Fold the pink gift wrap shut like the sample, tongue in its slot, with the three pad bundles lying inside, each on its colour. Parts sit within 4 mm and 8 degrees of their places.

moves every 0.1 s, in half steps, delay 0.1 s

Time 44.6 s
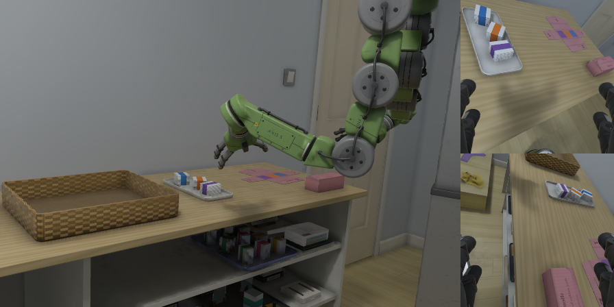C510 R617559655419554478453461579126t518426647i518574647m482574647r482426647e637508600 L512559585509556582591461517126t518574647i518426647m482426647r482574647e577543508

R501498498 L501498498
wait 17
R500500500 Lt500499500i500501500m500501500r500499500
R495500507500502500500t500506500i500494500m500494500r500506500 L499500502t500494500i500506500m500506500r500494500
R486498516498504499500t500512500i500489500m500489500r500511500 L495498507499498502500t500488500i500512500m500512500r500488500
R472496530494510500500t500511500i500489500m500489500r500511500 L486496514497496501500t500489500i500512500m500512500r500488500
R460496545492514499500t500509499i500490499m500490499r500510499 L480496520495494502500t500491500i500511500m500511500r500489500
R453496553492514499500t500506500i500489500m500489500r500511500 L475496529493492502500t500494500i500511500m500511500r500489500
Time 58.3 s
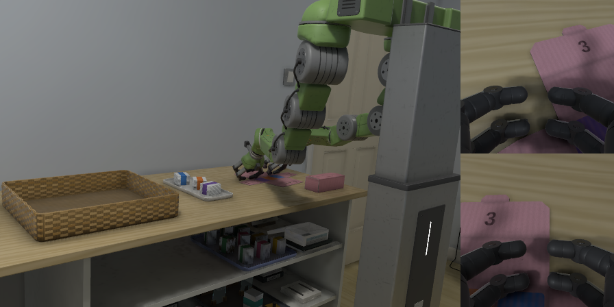C510 R550606740446576536561506579019t518483631i518517631m482518630r482484630e617542649 L522607708477576561589492544018t518517631i518483630m482485630r482517630e551558593

R472514435495488496500 L477510434494490498500
R474516437496488499500m500499501r500497502 L477510434494490498500m500495503
R475516438496490499500m500499501 L480510438496490499500
R481516446494490498500 L484510445496492499500m500494503
R484516456496492499500 L486510455496492499500
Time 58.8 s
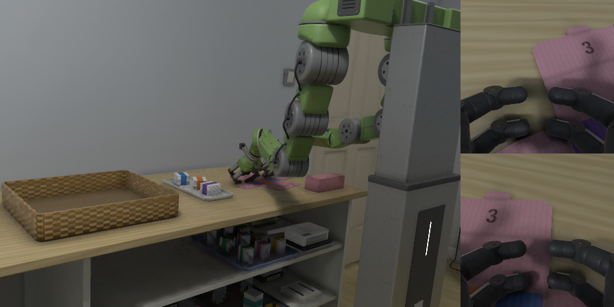C510 R544606725444578529553507584019t518483631i518517631m482517631r482483630e617543642 L517607692473578557585492551018t518517631i518483630m482485630r482517631e551565582

R490516469496494499500 L490510469m500493503
R494516476 L493510478498496499500r500500499
R497516484498498499500 Lm500493504
Lm500493504
hold
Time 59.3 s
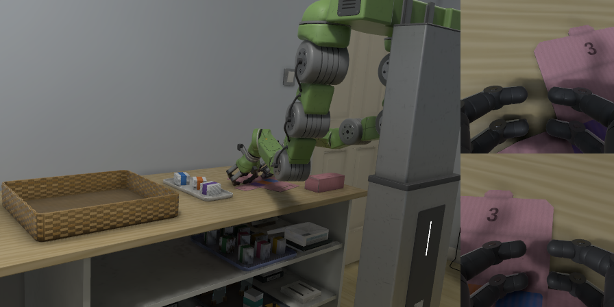C510 R542607722444578527551507586019t518483631i518517631m482517631r482483630e617543640 L516607688472579555584492554018t518517631i518483630m482484630r482517630e551566579

Lm500492504
L498510493
R498516487r500498502 L498510489
R496516482498498499500 L496510482498498499500
R494516470496494499500 L494510470498496499500m500492504
R490516458496492499500 L492510457499494497500m500492504
R487516447497490497500 L492510444497490497500
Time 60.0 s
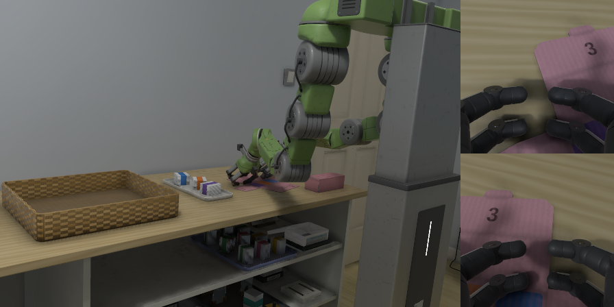C510 R541607718444579525549507587019t518483631i518517631m482517631r482483631e617544638 L515607684471579554583492556018t518517631i518483630m482482630r482517630e552567575

R486516438497486497500 L495510432497486497500m500493504
R490516433497482497500 L502512424497482497500m500494504
R497516431497480497500 L511512421496480499500
R507516432497482497500 L519512424494484498500m500495504
R516516431498486495500 L522512427495488496500
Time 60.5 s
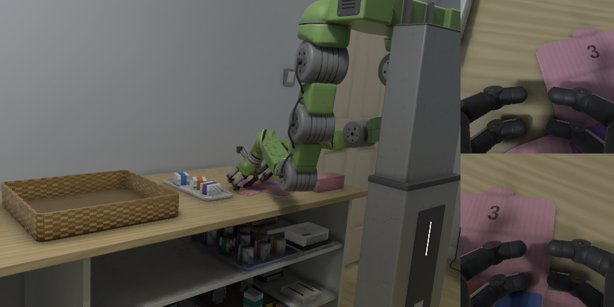C510 R538607703443581516536507593019t518483631i518517631m482517631r482483631e620545630 L516607667465581548574492567018t518517631i518483630m482481631r482517630e556571562

R519518430496492494500 L518512432m500496504
R518518432 L510512438497498497500
R517518430497502497500m500499500 L502512441495502496500
R515518429497506497500 L495512443495506496500
R512518430495508496500r500498503 L492512446497510497500
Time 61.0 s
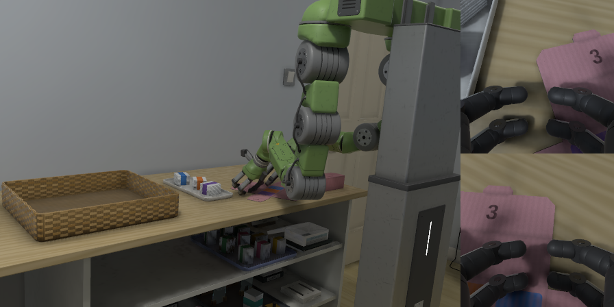C510 R542607686445583514533506594019t518483631i518517631m482517631r482483630e627545618 L519607651467583545572492569018t518517631i518483630m482484631r482517630e558573549

R512518430496510494500 L487512447496512499500
R512518430498512495500r500497503 L485512448496514499500m500492504
R510518429497512497500m500499500e536508460 L484512450497514497500
R510518431495514496500e536516464 L485512454497514497500m500491504e509502480
R508518435495514496500 L484512456496514499500
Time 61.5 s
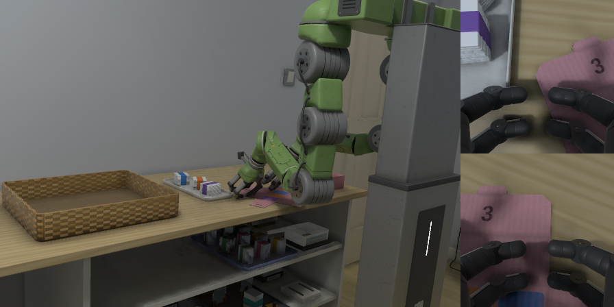C510 R545607669450585518543507590019t518483631i518517631m482517630r482483630e635545608 L517608639474585546580492560018t518517631i518483630m482485630r482517630e562573541

R508518443497512497500 L486510463496512499500m500490504
R508518454499510497500m500499501e525506483 L489510471496510499500e508496490
R508518467499506497500r500496503e519510490 L490510480498508499500m500490505
R506516479499504497500e511512493 L493510485e506498494
R503514491 L490506492498502499500
